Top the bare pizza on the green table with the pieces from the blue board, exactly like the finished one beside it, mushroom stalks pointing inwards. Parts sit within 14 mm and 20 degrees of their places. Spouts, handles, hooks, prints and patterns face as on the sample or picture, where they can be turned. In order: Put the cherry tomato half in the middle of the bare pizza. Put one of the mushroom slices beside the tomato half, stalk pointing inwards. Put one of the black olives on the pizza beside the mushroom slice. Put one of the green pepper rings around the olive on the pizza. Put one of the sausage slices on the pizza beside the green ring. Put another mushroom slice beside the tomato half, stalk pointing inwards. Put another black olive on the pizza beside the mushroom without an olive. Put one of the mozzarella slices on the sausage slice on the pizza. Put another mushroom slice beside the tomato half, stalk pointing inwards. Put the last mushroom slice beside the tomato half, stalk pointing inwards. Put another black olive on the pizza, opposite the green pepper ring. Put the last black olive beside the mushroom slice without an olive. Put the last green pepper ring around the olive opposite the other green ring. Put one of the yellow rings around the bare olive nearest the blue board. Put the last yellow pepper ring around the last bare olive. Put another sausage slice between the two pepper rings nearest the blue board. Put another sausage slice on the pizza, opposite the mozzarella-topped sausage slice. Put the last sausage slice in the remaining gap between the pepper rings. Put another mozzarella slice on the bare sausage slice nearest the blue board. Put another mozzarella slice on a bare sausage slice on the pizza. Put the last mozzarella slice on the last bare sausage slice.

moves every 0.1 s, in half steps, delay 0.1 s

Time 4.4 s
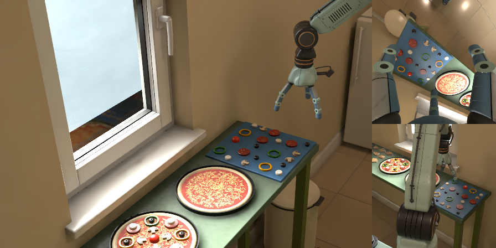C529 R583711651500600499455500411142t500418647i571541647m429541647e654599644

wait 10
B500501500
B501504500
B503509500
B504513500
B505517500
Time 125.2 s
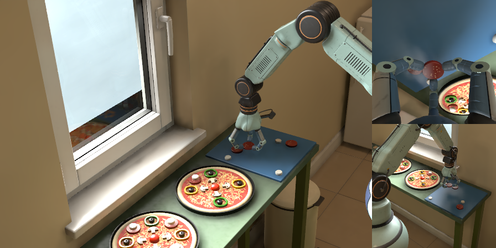C529 R537756657500600500483500402038t500470632i523513632m477512633e584628624

R442500407498448500500
R445502413498452500500
R453508421500456500500
R467514445500468500500
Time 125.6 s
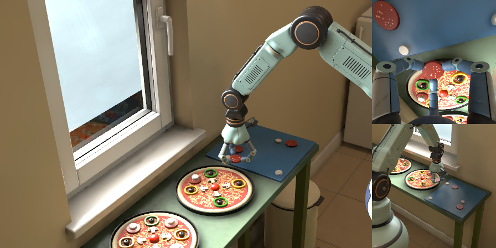C529 R525756637500600500522500402038t500470632i523513632m477512633e578629613

R480522467498482500500
R492530487
R497534496
R500528500
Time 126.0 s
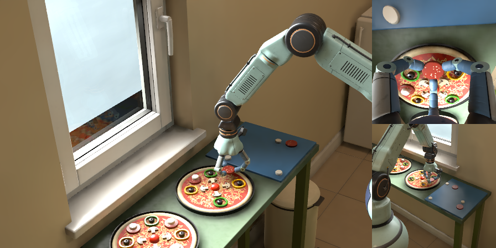C529 R520760629500600500537500407038t500470632i523513632m477512633e573633609

R500518500
R500508500
hold
hold
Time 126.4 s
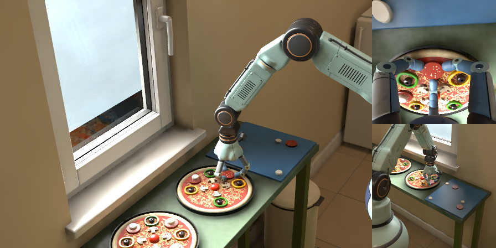C529 R520765629500600500537500407038t500470632i523513632m477512633e572635610

R500498500t500501500i497498499m503499499
R500490500t500501500i499500500m501500500
R500474500t500498500i502501500m498501500
R502462502t500496502i504502500m496502500
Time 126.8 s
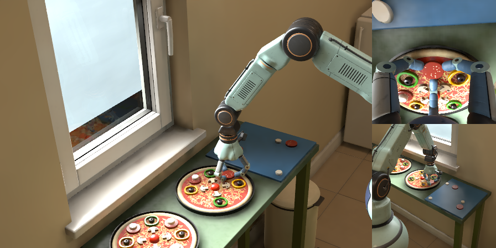C529 R520765629500600500537500407039t500470632i523513633m477512633e572635610

R510464508t500492506i509505506m491506506
R521472516500502500500t500493507i509505506
R541482535500506500500t500497504i505504505
R565490551500510500500t500499502m499501501
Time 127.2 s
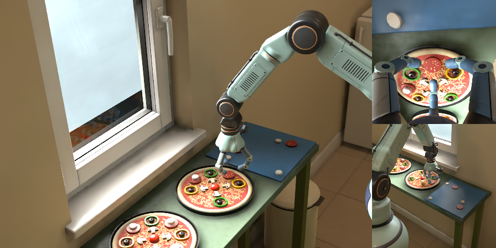C529 R522757630500600500536500407056t500463638i531517637m469517638e576629610

R584496566500512500500t500501500
R591500572500514500500
R598502577500516498500i500500499
R596500576500514498500
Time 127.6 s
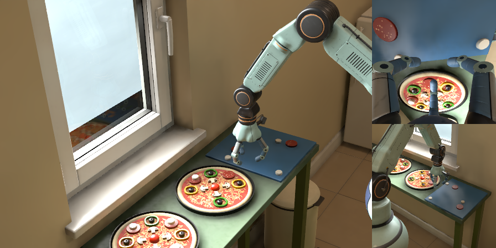C529 R539756644499600500528500404058t500463639i532519639m468518639e584624617

R598500577502514500500
R596500578502516500500
R596500578502516498500
R593502574500514498500
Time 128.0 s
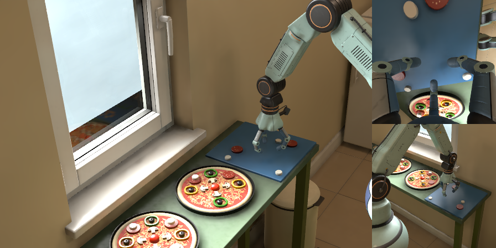C529 R559756661499600500517500401058t500463639i532519638m468518639e594621627

R584510568500512498500
R572518556502510498500
R548520538502508500500
R526518521
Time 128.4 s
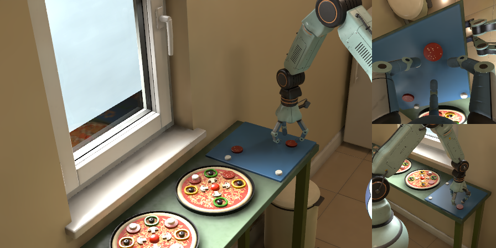C529 R578758675500600500507500400058t500463639i532519638m468518639e602622636

R512512510500502500500
hold
hold
hold
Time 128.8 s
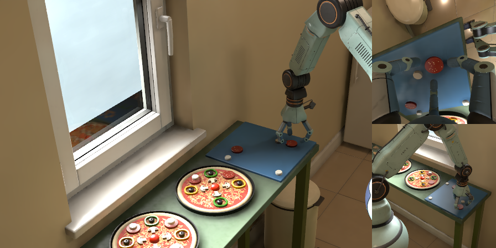C529 R581761678499600500505500400058t500463639i532519638m468518639e604624639

hold
R500518498t500502498i495497495m504498494
R497536496t500505494
R497532496m504498495
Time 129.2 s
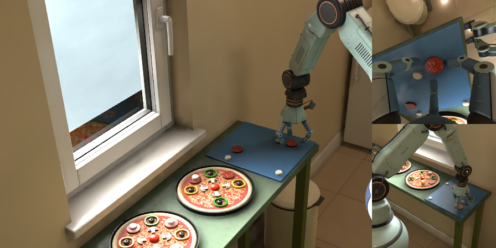C529 R581762678499600500505500400056t500463638i531518637m469518637e603624639

R500516498i496498498m504498498
R502508500i497498499m504498500
R500504500t500501500i496497500m504498500
R500502500500500498500t500503500i496497500m504498500
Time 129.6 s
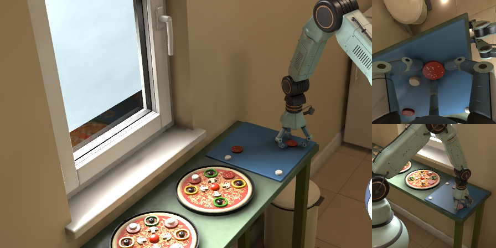C529 R581767677499600500505500400045t500468633i526516633m474515633e602627641

Rt500504500i496497500m504497500
Ri496497500m504497500
Rt500499500i498499499m502499499
Rt500502499i495497497m505497497
hold
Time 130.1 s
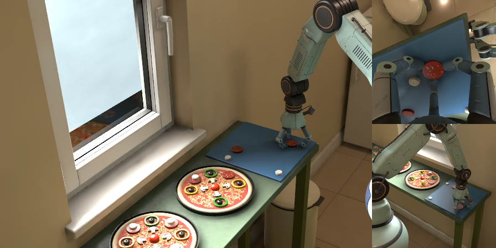C529 R581767677500600500505500400040t500469633i524513633m477513633e601628641

R500500500m504498498
R500488500i496498498
R498474498500502500500
R492464489500514500500
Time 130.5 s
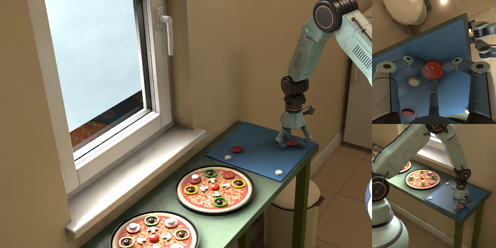C529 R581766677500600500505500400039t500469633i523513632m477513632e602627641

R483462475500530500500
R468466457500554500500
R454472441500574500500
R449484434500582500500
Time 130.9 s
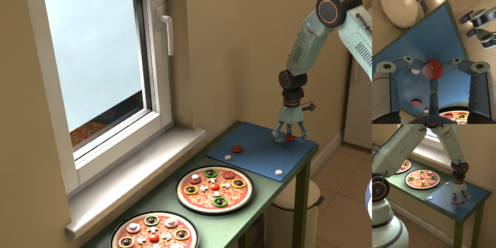C529 R577758672500600500482500402039t500469633i523513632m477513632e601621635

R451496432500584502500
R449500434498586502500
R449500434498586500500
R449500434498584500500
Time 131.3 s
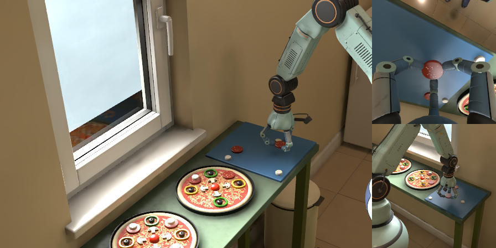C529 R566756658500600500428500430039t500469633i523513632m477513632e596618626

R449502432500586502500
R451500434500584502500
R451500432498586502500
R451500434498584502500
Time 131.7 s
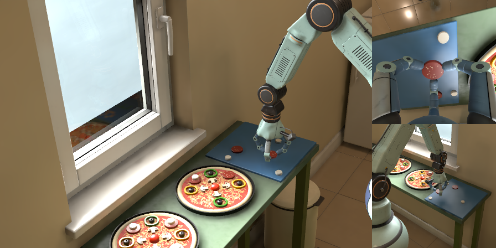C529 R555756643500600501401501486039t500469633i523513632m477513632e590618618

R449500434498584500500
R449500432498586500500
R451500434498584502500
R451500434498586502500
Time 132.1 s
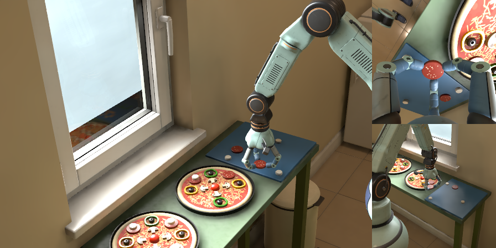C529 R545756629501600500412500547039t500469633i523513632m477513632e585619610

R451500434498584500500
R451500434498584500500
R451500436500584502500
R454504439500578502500
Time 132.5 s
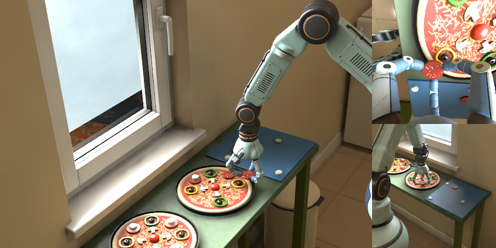C529 R534756614501600500457500590039t500469633i523513632m477513632e580621602

R459508447498568502500
R473514462498548500500
R483522477498530500500
R492530491500514502500
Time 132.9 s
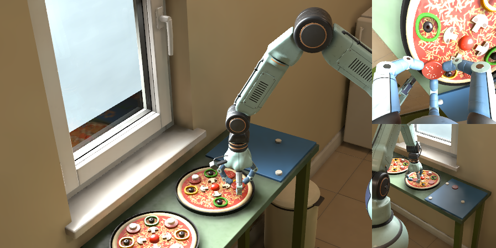C529 R526757604500600500501500600039t500469633i523513632m477513632e575624596

R497534496t500503498i497498499
R500528500
R500518500
R500508500
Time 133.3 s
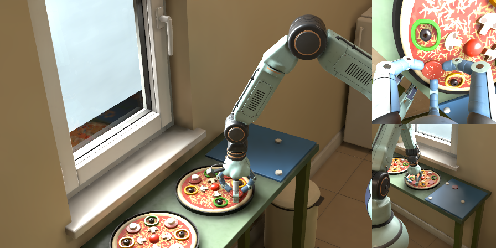C529 R525764602500600500511500599039t500470632i523513632m478513632e572629596

hold
hold
R500496500t500501499i497499499m502498499
R500490500t500501500i499500500m501499500
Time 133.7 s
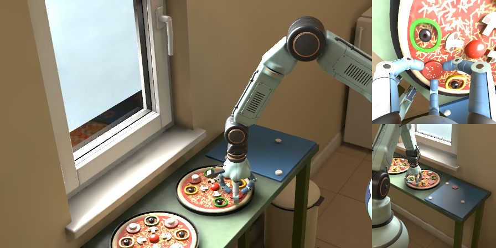C529 R524765602500600500511500599039t500470632i523513632m478513632e571629596

R500476500t500499501i501501500m499501500
R500462502t500497504i503501500m497502500
R502462510500498498500t500493508i505502500m496503500
R502472524500494498500t500493508i508505506m491505506
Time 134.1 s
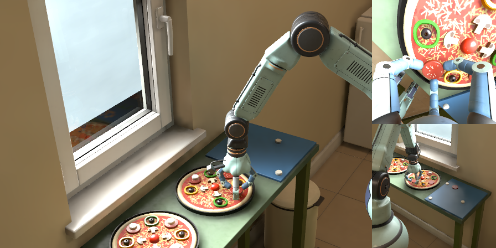C529 R524761602499600500511500599042t500468634i524514633m476514632e574626596

R503484548500490500500t500497502m493504506
R505490572500486500500t500498500
R508496594500480500500t500501498
R509500604500478500500
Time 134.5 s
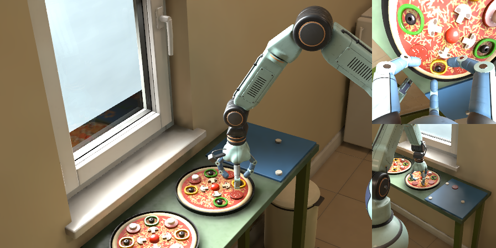C529 R525756614500600500502500600058t500462639i532519638m468518638e576624600

R508500608500478500500
R510500610502478500500
R510502610502478500500
R509500610502476500500
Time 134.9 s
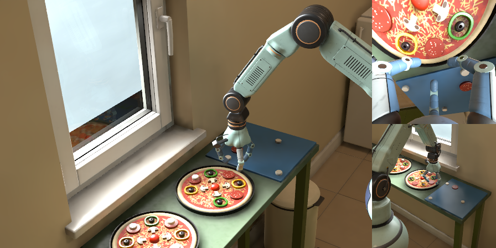C529 R527756638500600500485500599058t500463638i532519639m468518638e579627612

R508500608502476500500
R510502606502478500500
R510510594500482500500
R507518578500484500500
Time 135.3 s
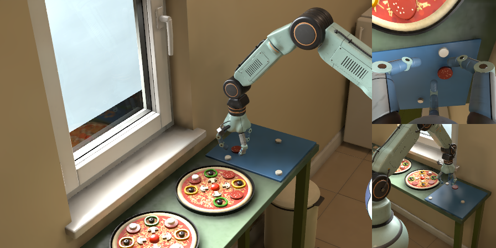C529 R529757661500600500468500595058t500463638i532519639m468518638e581633624

R504520554502488500500
R502518530502494500500
R501510514
hold
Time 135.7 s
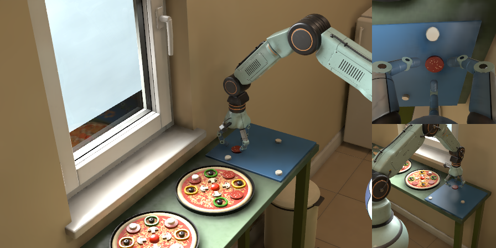C529 R530761671500600500461500592058t500463638i532519639m468518638e581640631

hold
hold
R500502498500498500500
R500504500t500502498i495497494m504497494
R500520500500500500500t500505494
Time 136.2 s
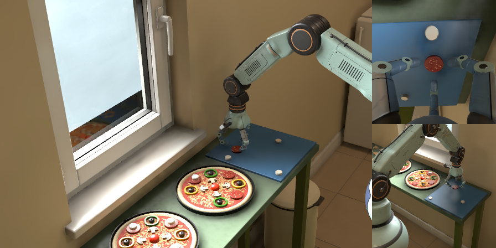C529 R530761671500600500461500592058t500463638i532519639m468518638e581640631

R500534502m504498495
R500530500i496498498m504498498
R500516500i496498500m504498500
Rt500501500i496497500m504498500
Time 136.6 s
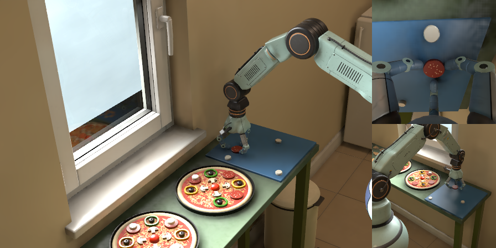C529 R530766671500600500461500592047t500468633i527516633m473516632e580644632

Rt500502500i496497500m504498500
Rt500503500i496497500m504498500
Rt500503500i500501500m500501500
Rt500501500i497499498m502499498
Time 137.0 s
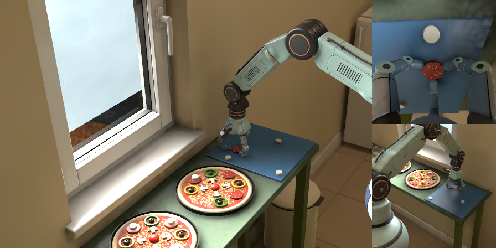C529 R530767671500600500461500592040t500469633i524513633m476513633e579644632

R500502500t500502499i495497497m505497497
hold
Rt500503498i494496498m506496498
Ri494497498
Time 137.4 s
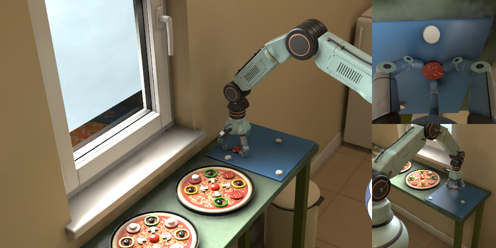C529 R530767671500600500461500592039t500470633i523513632m477513632e579644632

R500492500
R500480500m506498498
R494468489500490500500
R486462470500476500500
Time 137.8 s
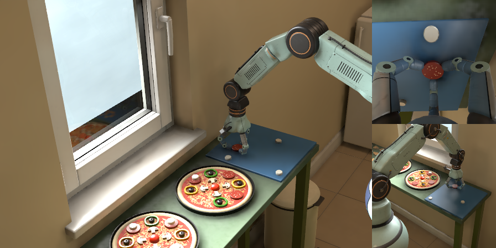C529 R530764671500600500460500592038t500470632i523513632m477513632e580643632

R475464442500454500500
R461470414500430500500
R452480395500416498500
R449490392500414498500
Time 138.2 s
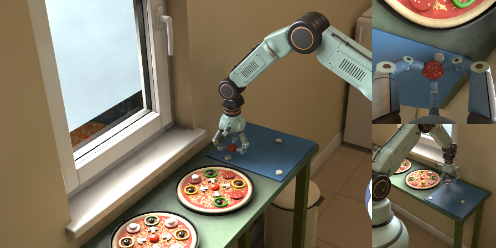C529 R523757657499600500427500569038t500470632i523513632m477513632e579636624

R449498390500412498500
R451500391500412500500
R451500391498412500500
R451500393498414500500
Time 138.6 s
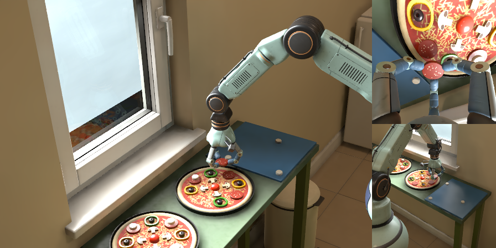C529 R514756636500600501401500517038t500470632i523513632m477513632e573634612

R451502393500414500500
R449502392500412500500
R452502397500416500500
R458504406500424500500
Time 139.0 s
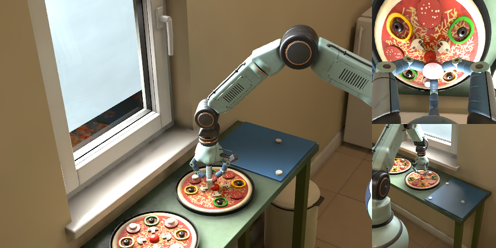C529 R502756609500600500416500446038t500470632i523513632m477513632e568637600

R468512429498442500500
R477520453498464500500
R490528478500482500500
R497534493500492500500
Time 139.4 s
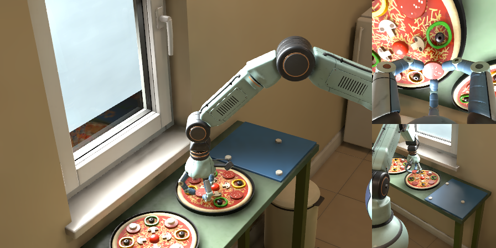C529 R496760596500600500441500419038t500470632i523513632m477513632e564641592

R500532500
R500522502
R500512500
hold
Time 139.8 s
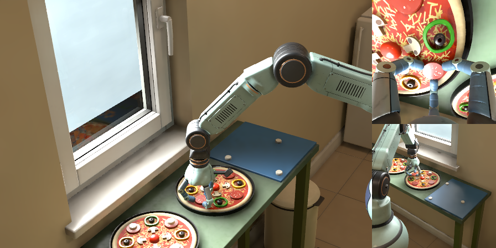C529 R496765595501600500443500418038t500470632i523513632m477513632e562646591

R500502500
Rt500503500m505496498
Rm505497498
R500500500t500501499i497499499m502499499
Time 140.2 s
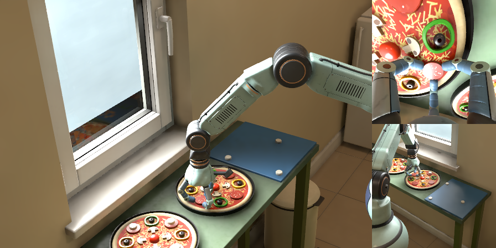C529 R496766595500600500443500418038t500470632i523512632m477512632e561646591

R500496500t500500499i501500500m500501500
R500486500t500498502i502501500m498502500
R500472500t500496506i503502500m497502500
R500472500
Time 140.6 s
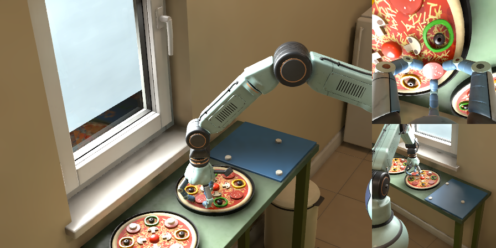C529 R496763595500600500443500418042t500468633i524513633m476514633e562645591

Rt500499501i505503502m495503502
Rt500501497
Ri503502502
Ri500500499m500500499
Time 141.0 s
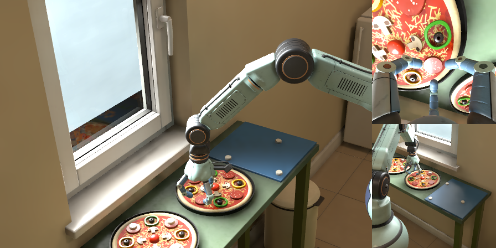C529 R496761595500600500443500418050t500467635i529516634m471516634e563643591

R507492515500502500500t500505498i496498498m504498498
R515480536500504500500
R526478562500506500500i496498499m504498499
R537482587500508500500i497499500m503498500
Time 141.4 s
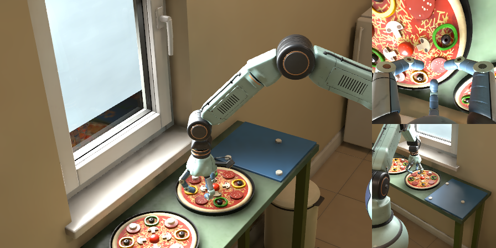C529 R498758601500600500441500419043t500471633i526514633m474515633e564641593

R542490602500510500500
R542496606500510500500t500501500
R545500608500510500500
R544500604500510500500t500501500
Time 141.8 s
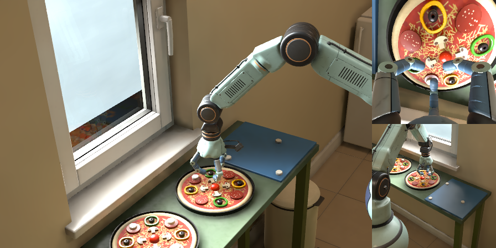C529 R507756623500600500436500424039t500472633i524514633m476513633e569636604

R544498604502510500500
R544500606502510498500
R540506596500510498500
R534516585500508500500
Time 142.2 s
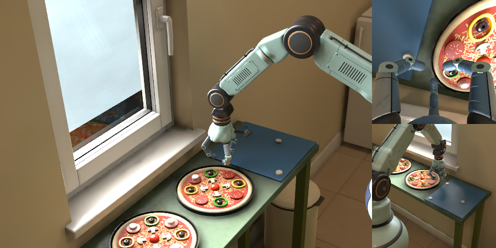C529 R516756645500600500430500429038t500473633i524514633m477513633e574636615

R524520563502506500500
R516520540502504500500
R508514519
hold
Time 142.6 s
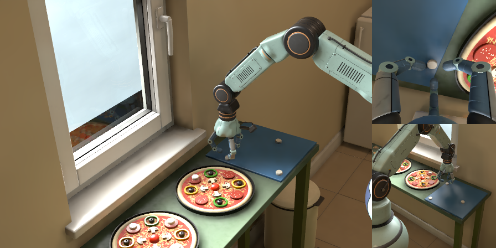C529 R521760657500600500427500432038t500473633i523514633m477513633e576639623

hold
hold
hold
R500518502t500505500i496497500m504498500
R501534504
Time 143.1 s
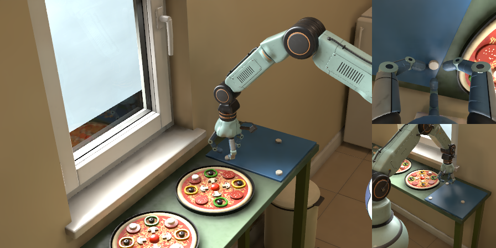C529 R521761657500600500427500432038t500473633i523514633m477513633e576640624

R502532502i495497500m504498500
R500516500t500503500i495498500m504497500
R500506500t500503500i495498500m504497500
Rt500503500i495497500m504497500
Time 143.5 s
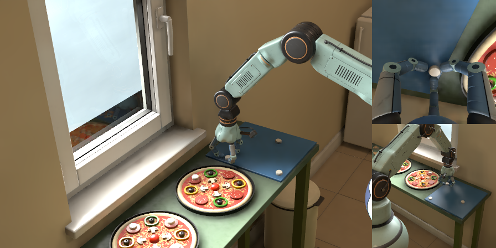C529 R521766658500600500427500432026t500478633i518510633m481510633e575643625

Rt500504500i495497500m505498500
Rt500504500i500500499m500501500
Rt500499499i499499499m502500499
Rt500501498i495498497m504498497
